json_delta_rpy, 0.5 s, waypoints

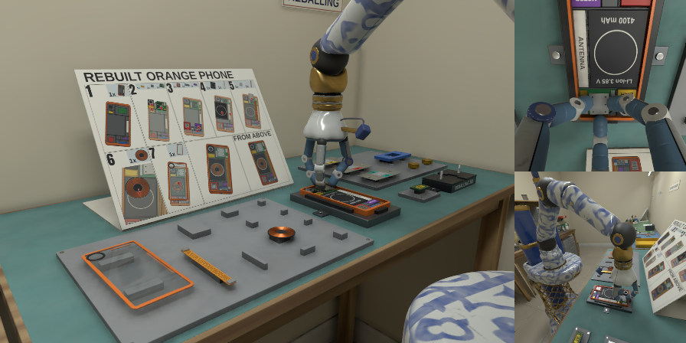R 596 -42 32, 0 0 -100, 27 96 0, 19, tips 0 -18 146, 15 9 146, -15 9 146. Camera -64 429 265, 87 -42 -26, -43 -90 0

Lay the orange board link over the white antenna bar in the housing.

{"arm": {"position": {"x": -2.1, "y": 3.3, "z": 9.6}, "grip": 0.11, "thumb": {"thumb_x": 0.0, "thumb_y": 2.7, "thumb_z": 0.0}, "index": {"index_x": -2.4, "index_y": -1.7, "index_z": -0.7}, "middle": {"middle_x": 2.3, "middle_y": -1.1, "middle_z": 0.0}}}
